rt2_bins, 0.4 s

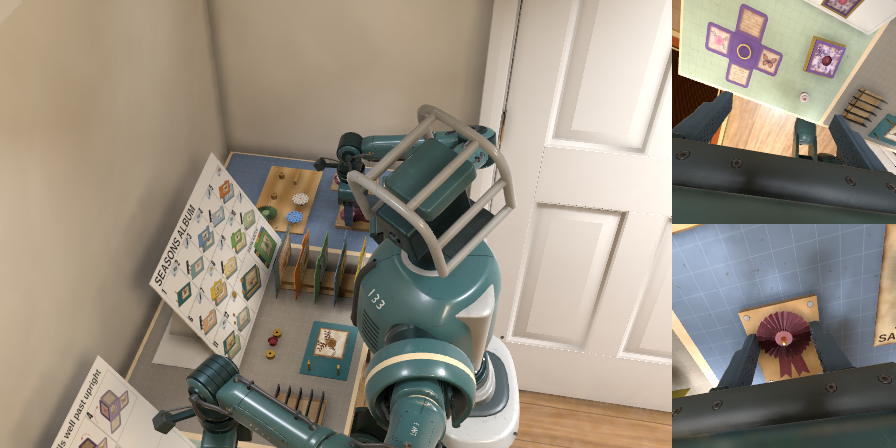R 179 -545 24, 0 0 -100, -16 -99 0, 57. L 356 322 283, 0 0 -100, 0 -100 0, 110. Base. Camera 143 1019 1461, 4 -73 -69, -100 -3 -2

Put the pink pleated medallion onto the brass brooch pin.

0 128 128 128 128 128 130 96 128 128 128 128 128 128 0 128 128 128
